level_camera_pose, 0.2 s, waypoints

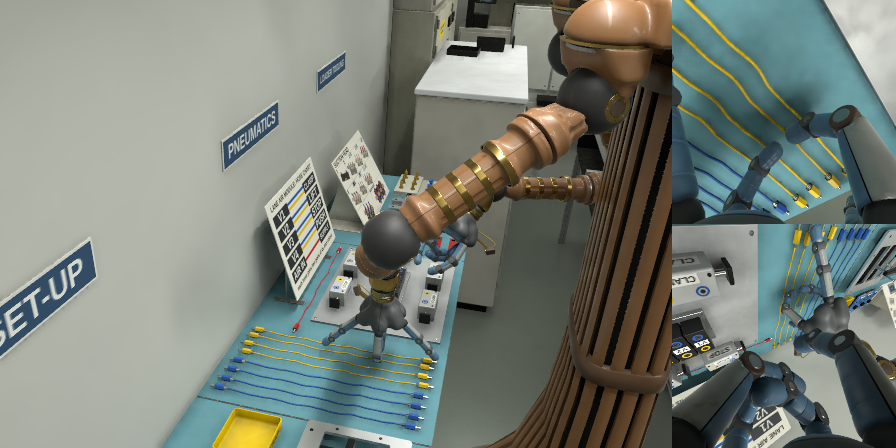R 269 858 1500, -64 67 -37, -58 -74 -33, 0, tips 0 20 146, 30 0 179, 0 -23 112, -30 0 179. L 141 1051 1347, 0 100 0, 19 0 98, 12, tips 0 16 163, 146 0 157, 0 -16 162, -146 0 157. Base. Camera 1071, 1 44 90, 100 -2 0
R567714625436567463442426467000t500500500i500500500m500500500r500500500 L535763587500600500519500598012t500500500i500500500m500500500r500500500 B500500500

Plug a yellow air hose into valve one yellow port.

Rt500514476m500497502 L535766587500600500517500599013t500501501i500500501
